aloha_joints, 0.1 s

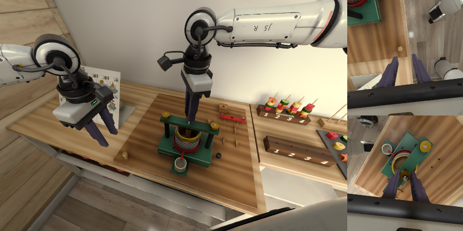R joints 115 36 -105 102 -71 86 -24, 448 -153 235, 1 0 -100, 100 -6 1, 29. L joints 102 35 -94 103 -79 91 -52, 439 130 204, -1 0 -100, -86 50 0, 39. Torso joints 378. Base. Head -14 45. Camera 149 -19 550, 69 -17 -71, -24 -97 0
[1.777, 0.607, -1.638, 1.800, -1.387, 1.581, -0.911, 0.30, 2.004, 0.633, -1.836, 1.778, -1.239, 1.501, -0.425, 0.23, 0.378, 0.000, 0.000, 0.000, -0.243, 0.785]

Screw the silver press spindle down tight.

[1.777, 0.606, -1.639, 1.800, -1.388, 1.581, -0.910, 0.30, 2.045, 0.623, -1.890, 1.778, -1.211, 1.470, 0.050, 0.12, 0.378, 0.000, 0.000, 0.000, -0.240, 0.785]
